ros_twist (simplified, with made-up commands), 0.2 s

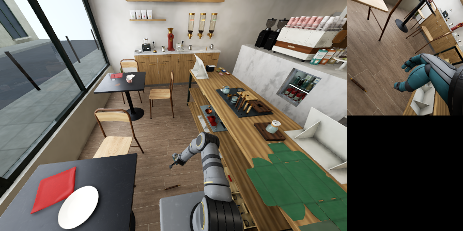R 493 58 640, -5 -5 -100, 99 16 -5, 41, tips 13 12 104, 20 66 105, 5 67 105. Base. Head -9 41. Camera 23 146 1570, 74 -11 -66, -15 -99 0

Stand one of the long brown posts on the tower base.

twist: {linear: {x: 0.004, y: 0.034, z: -0.028}, angular: {x: 0.09, y: -0.09, z: -0.10}}
gripper: {position: 0.042}
thumb: {thumb_x: 0.000, thumb_y: 0.000, thumb_z: 0.000}
index: {index_x: 0.000, index_y: 0.000, index_z: 0.000}
middle: {middle_x: 0.000, middle_y: 0.000, middle_z: 0.000}
cmd_vel: {linear: {x: 0.000, y: 0.000}, angular: {z: 0.00}}
head: {pan: 0.00, tilt: 0.00}
